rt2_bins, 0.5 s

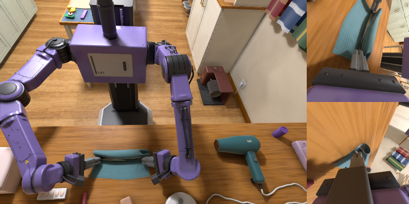R 538 -41 25, -44 58 -69, -84 0 54, 2. L 540 166 25, -31 -66 -69, -82 -18 54, 2. Base. Camera 737 146 740, -57 7 -82, 3 100 6

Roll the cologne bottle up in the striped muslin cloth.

0 128 128 128 128 128 128 209 127 128 128 128 128 128 210 128 128 128
